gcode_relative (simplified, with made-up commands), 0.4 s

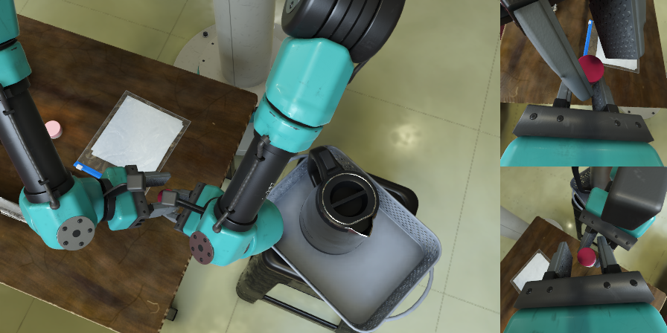R 632 -50 208, -38 74 -55, 89 45 0, 44. L 638 -36 151, -24 -78 -57, -96 29 0, 32. Camera 851 134 990, -35 -5 -94, -14 99 0

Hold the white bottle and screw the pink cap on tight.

T1 G91 G1 X0.0 Y-0.7 Z-4.3 A0.0 B0.0 C19.9 S43.6
T2 G91 G1 X3.8 Y-2.3 Z-0.5 A-0.2 B0.1 C-19.7 S21.8
